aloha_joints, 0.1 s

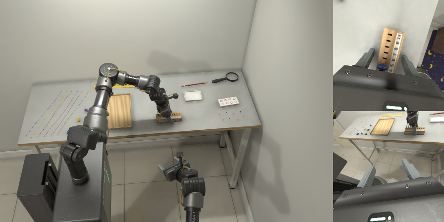R joints 83 7 -63 99 -62 18 -107, 404 152 197, -36 77 -53, 91 42 0, 76. L joints -29 102 16 104 -56 -1 -69, 462 594 22, 35 1 -94, 1 -100 -1, 75. Torso joints 599. Camera 328 -728 1519, 6 67 -74, 100 -9 -1
[-0.506, 1.778, 0.287, 1.808, -0.973, -0.010, -1.206, 0.69, 1.443, 0.123, -1.100, 1.724, -1.085, 0.320, -1.860, 0.69, 0.599]

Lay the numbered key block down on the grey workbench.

[-0.440, 1.758, 0.278, 1.825, -1.031, -0.011, -1.208, 0.69, 1.443, 0.123, -1.100, 1.726, -1.085, 0.319, -1.859, 0.69, 0.600]
